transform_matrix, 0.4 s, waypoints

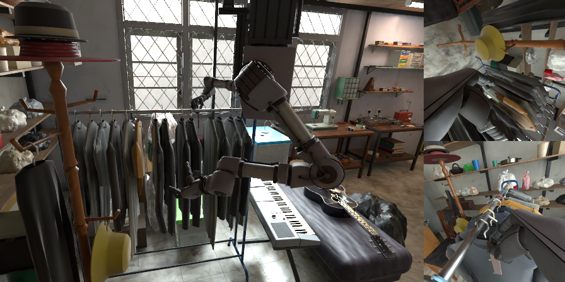R 395 -555 1348, -23 66 -71, 92 38 5, 0, tips 15 39 124, 21 52 126, 5 53 125, -12 43 56, -28 40 50. L 296 185 1243, 64 -76 15, -46 -21 86, 96, tips 15 12 123, 26 -105 124, 5 -106 125, -16 -106 122, -40 -102 103. Base. Camera 37 1026 1702, 15 -93 -33, -98 -17 3
right matrix: -0.307 0.923 -0.234 0.395 0.642 0.382 0.665 -0.555 0.703 0.054 -0.709 1.348; gripper: 0.000; thumb: 0.015 0.039 0.124; index: 0.021 0.052 0.126; middle: 0.005 0.053 0.125; ring: -0.012 0.043 0.056; little: -0.028 0.040 0.050
left matrix: 0.621 -0.455 0.638 0.296 0.620 -0.212 -0.755 0.185 0.479 0.865 0.151 1.243; gripper: 0.096; thumb: 0.015 0.012 0.123; index: 0.026 -0.105 0.124; middle: 0.005 -0.106 0.125; ring: -0.016 -0.106 0.122; little: -0.040 -0.102 0.103
base: 0.000 0.000 0.000

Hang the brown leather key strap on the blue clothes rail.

right matrix: -0.306 0.923 -0.234 0.393 0.646 0.382 0.661 -0.556 0.700 0.051 -0.713 1.334; thumb: 0.023 0.077 0.102; index: 0.019 0.025 0.111; middle: 0.005 0.038 0.116; little: -0.027 0.039 0.051
left matrix: 0.621 -0.456 0.638 0.297 0.620 -0.212 -0.755 0.185 0.479 0.865 0.151 1.243
